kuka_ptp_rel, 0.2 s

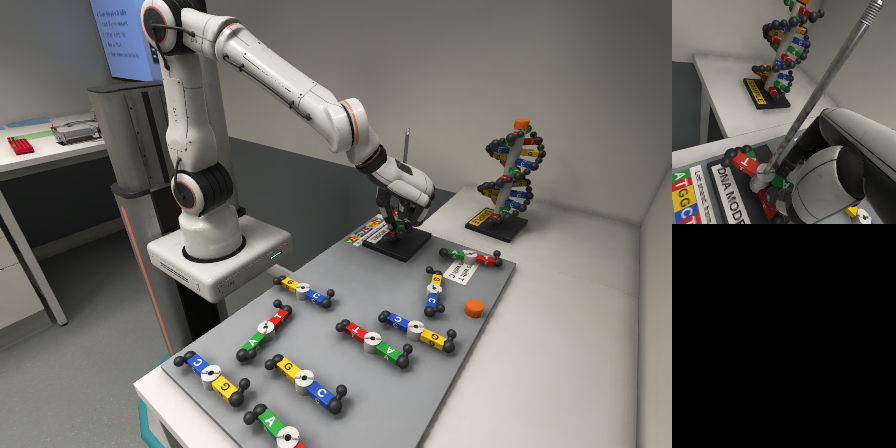R joints -10 -3 122 32 44 -65, 518 208 979, -10 17 -98, 80 60 2, 4, tips 24 48 176, 23 83 178, 9 64 89, -14 61 80, -31 59 72. Torso joints 446. Base. Camera 819 -453 1373, -52 70 -48, 80 59 -1

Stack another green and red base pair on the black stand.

PTP_REL {A1 0.00, A2 -0.05, A3 -0.09, A4 -0.16, A5 0.12, A6 0.12}
GRIP(5.8)
SET_thumb({thumb_x 0.0, thumb_y -6.3, thumb_z 1.1})
SET_index({index_x -1.3, index_y 6.2, index_z 1.3})
